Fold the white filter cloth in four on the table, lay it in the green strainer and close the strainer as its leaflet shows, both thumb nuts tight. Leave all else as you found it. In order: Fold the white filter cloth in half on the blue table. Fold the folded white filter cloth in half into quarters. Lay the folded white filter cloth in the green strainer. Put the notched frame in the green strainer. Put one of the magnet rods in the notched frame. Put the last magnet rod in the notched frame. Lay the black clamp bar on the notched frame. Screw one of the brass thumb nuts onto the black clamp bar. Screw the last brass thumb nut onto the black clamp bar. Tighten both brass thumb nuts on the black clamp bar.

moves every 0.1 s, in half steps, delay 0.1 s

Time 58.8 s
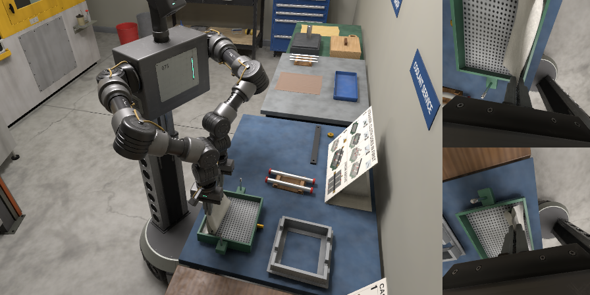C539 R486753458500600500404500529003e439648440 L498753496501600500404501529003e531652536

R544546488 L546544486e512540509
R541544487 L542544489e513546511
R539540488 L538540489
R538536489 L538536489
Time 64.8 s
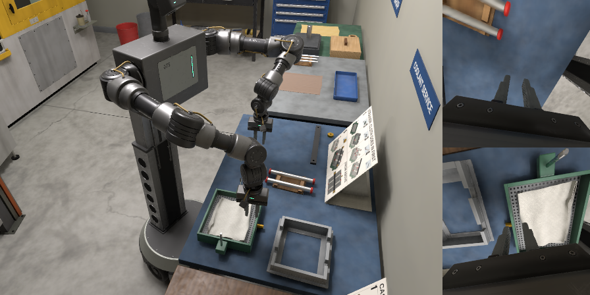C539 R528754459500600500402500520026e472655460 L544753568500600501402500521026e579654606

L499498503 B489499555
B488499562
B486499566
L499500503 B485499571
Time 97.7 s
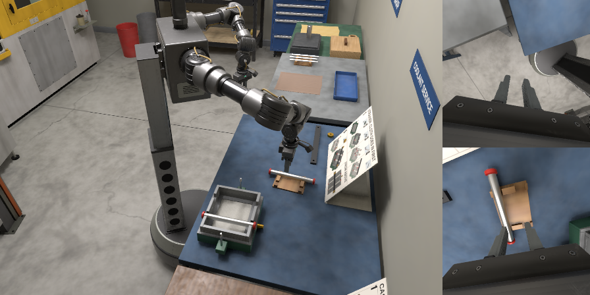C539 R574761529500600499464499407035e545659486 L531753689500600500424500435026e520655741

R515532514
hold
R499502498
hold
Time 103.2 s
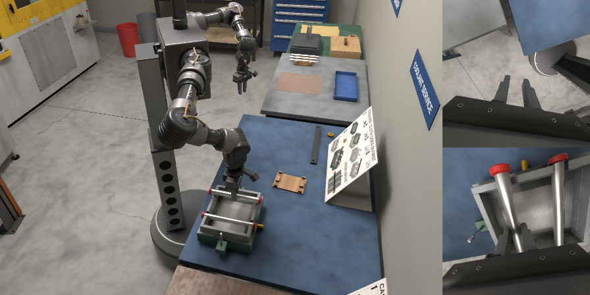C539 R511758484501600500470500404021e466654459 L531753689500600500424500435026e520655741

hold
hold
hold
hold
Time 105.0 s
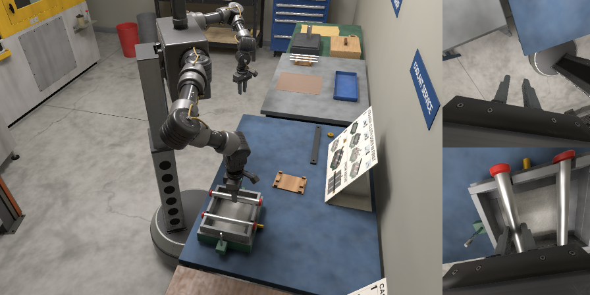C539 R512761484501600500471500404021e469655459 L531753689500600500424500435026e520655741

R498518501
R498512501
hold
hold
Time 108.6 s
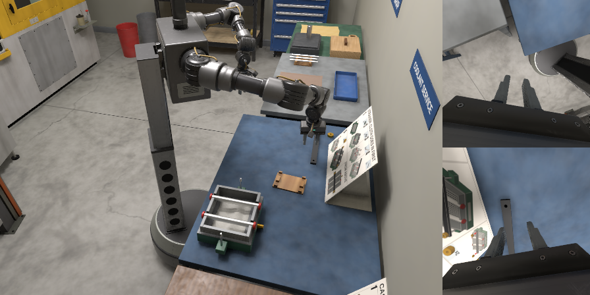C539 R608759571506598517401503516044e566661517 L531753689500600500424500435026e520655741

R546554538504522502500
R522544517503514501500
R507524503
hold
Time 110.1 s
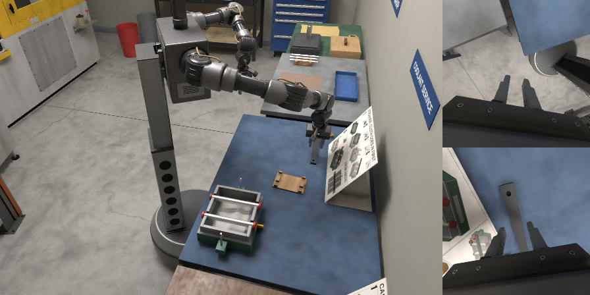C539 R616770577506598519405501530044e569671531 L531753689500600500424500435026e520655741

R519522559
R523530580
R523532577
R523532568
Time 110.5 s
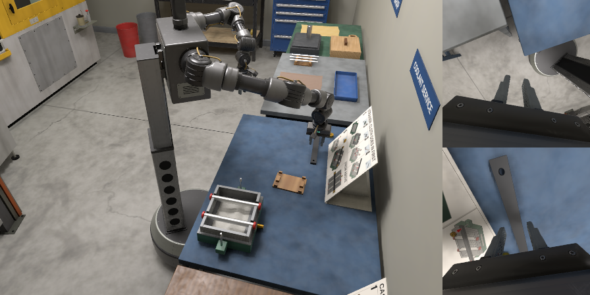C539 R620774589506598519405500530044e570675543 L531753689500600500424500435026e520655741

R518534552
R510530529
R503528510
R500516500
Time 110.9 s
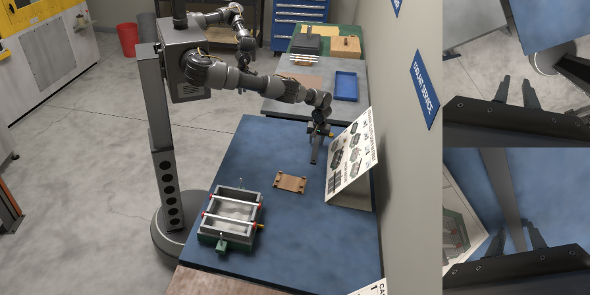C539 R623781598506598519405500530044e568682562 L531753689500600500424500435026e520655741

hold
R500500500
R500500500500500500460
R500500500500500500460
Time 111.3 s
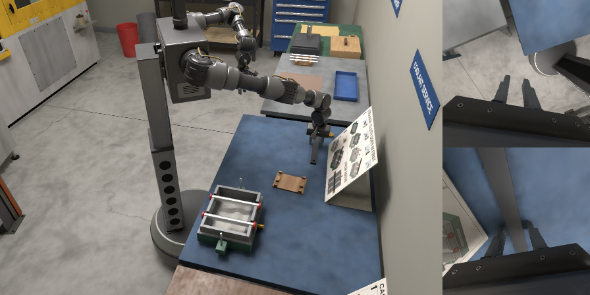C539 R623782598506598519405501530044e568683564 L531753689500600500424500435026e520655741

R500500500500500500460
R500500500500500500460
hold
hold
R500496500
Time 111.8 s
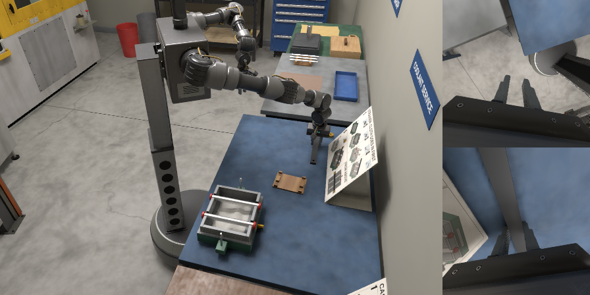C539 R623782598506598519405500530027e567683564 L531753689500600500424500435026e520655741

R500480500
R500462500
R500450500
R500450500e517458474
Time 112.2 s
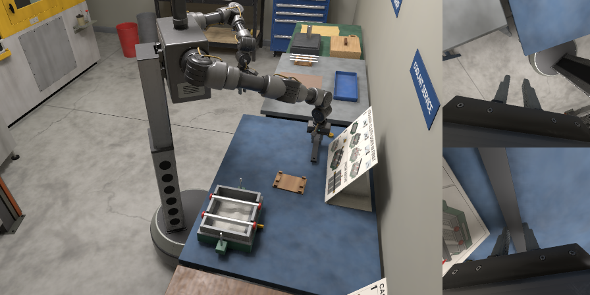C539 R623777598506598519405501530027e569681561 L531753689500600500424500435026e520655741

R499468498
R498486501
hold
hold
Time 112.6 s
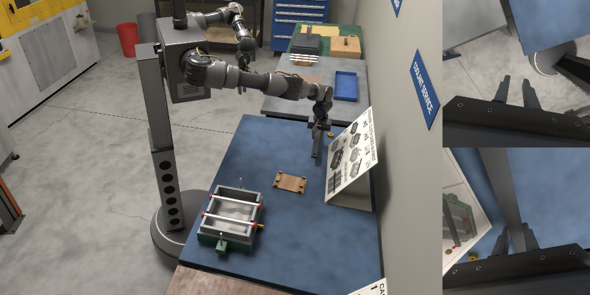C539 R622772598506598519405500530027e571675557 L531753689500600500424500435026e520655741

hold
R489448486
R473400472
R456380450
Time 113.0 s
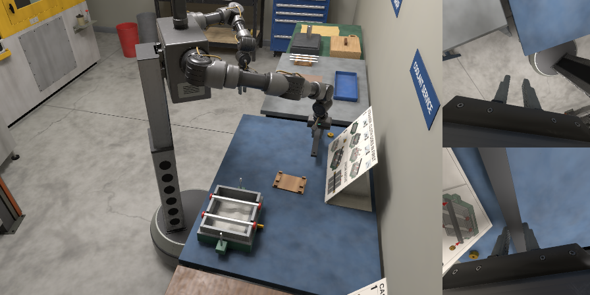C539 R622766597507598518405501530027e571673554 L531753689499600500424500435026e520655741

R435404432
R423428416e475448366
R415450406
R408472402
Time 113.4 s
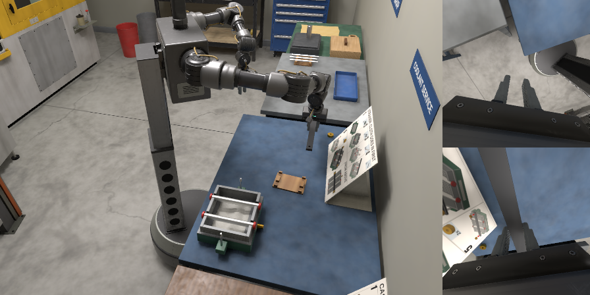C539 R608748582507598519405501530027e570659528 L531753689500600500424500435026e520655741

R406488398
R406496398
R405500396
R403500397e421494396
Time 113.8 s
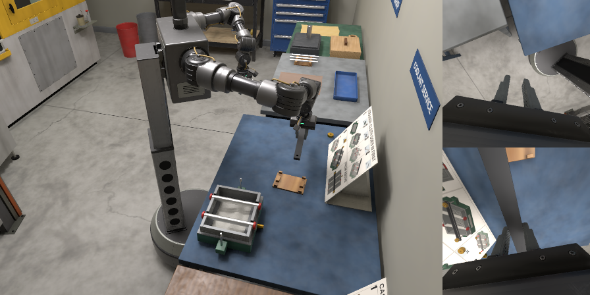C539 R590746562507598519405501530027e559657503 L531753689500600500424500435026e520655741

R404500399e412492401
R407498400e404492406
R407500400
R406500398
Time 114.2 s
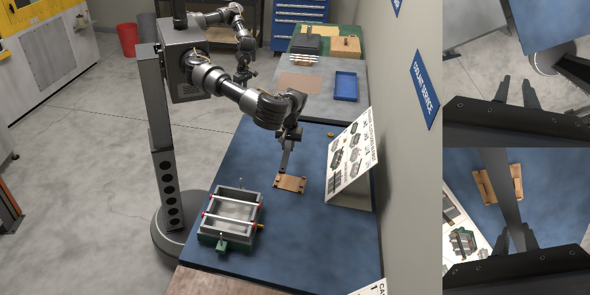C539 R571746542507598519405501530027e541656482 L531753689500600500424500435026e520655741

R405500396
R406498398
R407498400
R408498402
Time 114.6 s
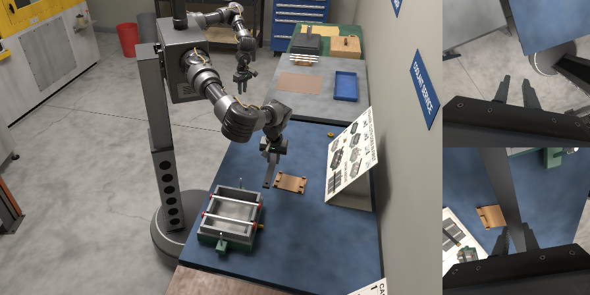C539 R552746521506598519405501530027e515655466 L531753689500600500424500435026e520655741

R407500400498500501500
R409500400e360488482
R408500399e358490490
R408500399e365488505
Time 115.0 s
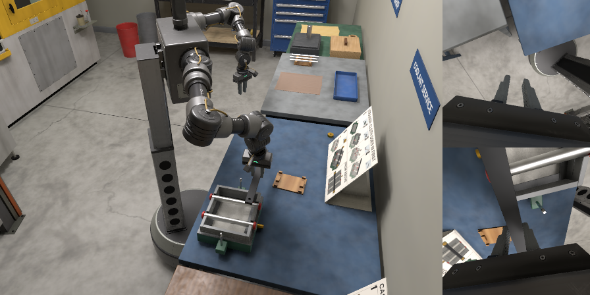C539 R533746500506598519404500529027e485652459 L531753689500600500424500435026e520655741

R408504399e378480511
R409510403e395480516
R416514411e418486519
R438516432e446494514
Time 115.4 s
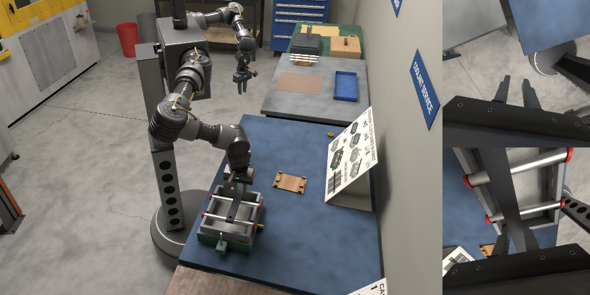C539 R514747480506598519404500530027e460649461 L531753689500600500424500435026e520655741

R461518456e472498508
R483512480e490502503
R496504493
hold
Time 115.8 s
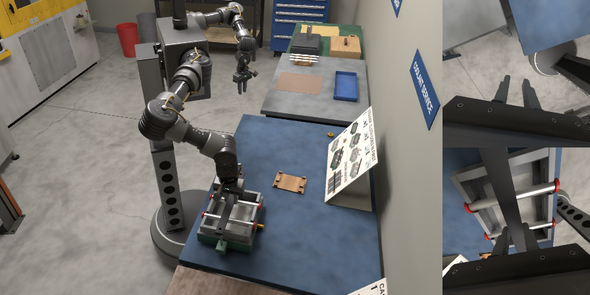C539 R507750472506598519404500530027e452648463 L531753689500600500424500435026e520655741

hold
hold
hold
R501504502501498502500
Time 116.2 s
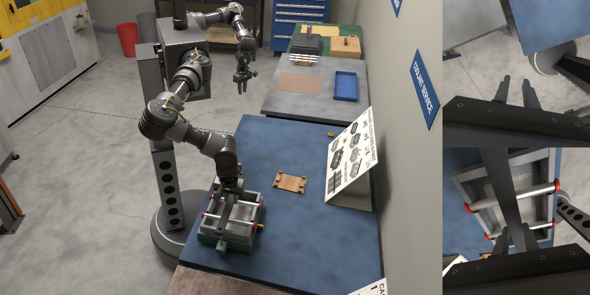C539 R507750472506598518405500530027e452648463 L531753689500600500424500435026e520655741

R501508502
R503508501
R501508502
R500508500
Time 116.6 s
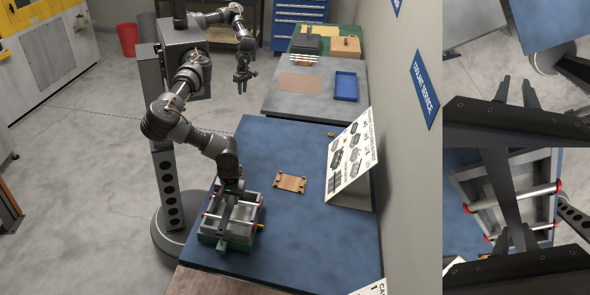C539 R508752472505598519404499529027e453649462 L531753689500600500424500435026e520655741

R498510501
R500510500
R500510500
hold
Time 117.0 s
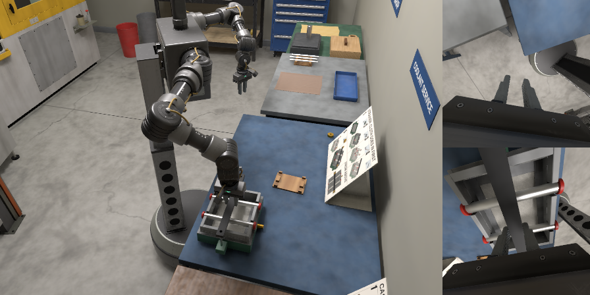C539 R508754472505598519404499529027e454650462 L531753689500600500424500435026e520655741

hold
hold
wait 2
R498510501
R500520500
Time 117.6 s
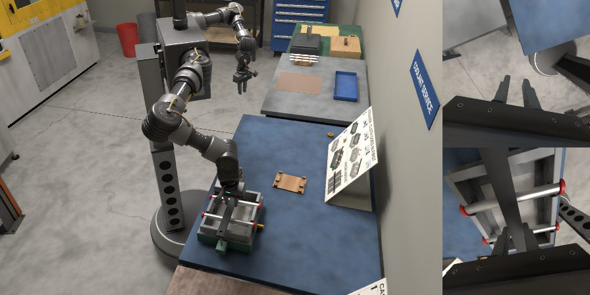C539 R508755472505598519404499529027e454650462 L531753689500600500424500435026e520655741

R500524500
R500520500
R500514500
R500510500
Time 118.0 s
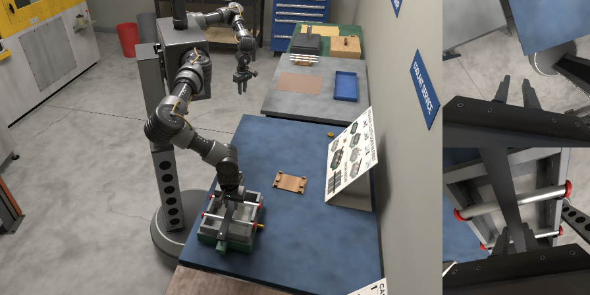C539 R507760472505598519404499529027e456652461 L531753689500600500424500435026e520655741

hold
hold
hold
R498500501501500502514
hold
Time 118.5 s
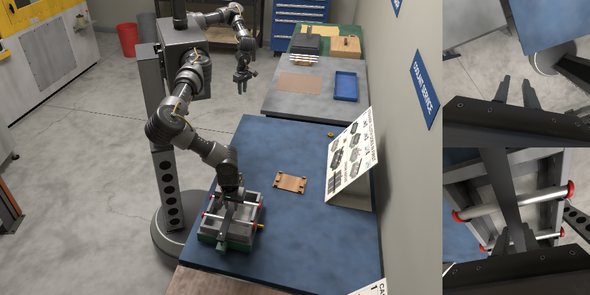C539 R508760472505598519404499529027e457652461 L531753689500600500424500435026e520655741

R501500502500500500500
hold
R500488500
R500468500e483492503
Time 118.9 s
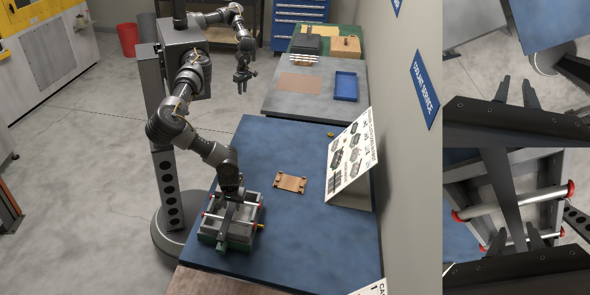C539 R508760472505598519404499529041e457652461 L531753689500600500424500435026e520655741

R498450501
R498444501
R498456501
R500478500
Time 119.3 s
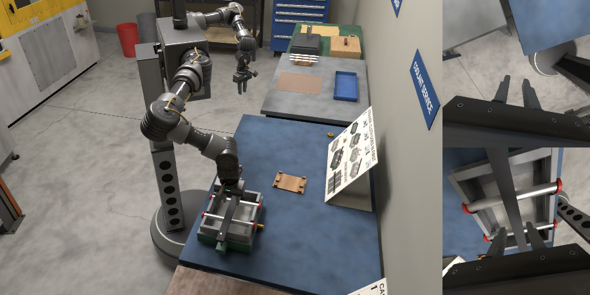C539 R507751472505598519404499529041e453649462 L531753689500600500424500435026e520655741

hold
hold
hold
B501500501
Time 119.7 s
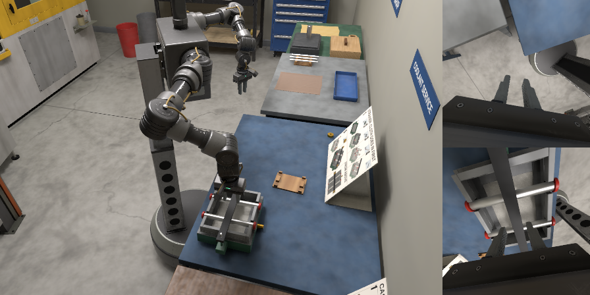C539 R508749472505598519404499529041e453647462 L531753689500600500424500435026e520655741

B507500511
B518500528
R507500503 B529501544
R513500506 L509506506 B537502554
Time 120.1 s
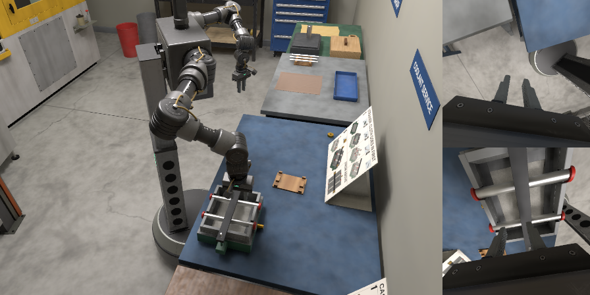C539 R519749476505598520403500523041e462648464 L529752694500600501428501430026e518655744

B540502557
L500502504 B536501551
B528501540
R488498496 B515500524
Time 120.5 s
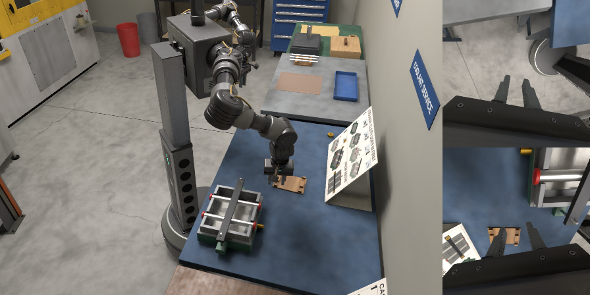C539 R557749496500598520400499508041e501648473 L532754713499600500440499420026e510655759

L494494494
R490500492
hold
hold
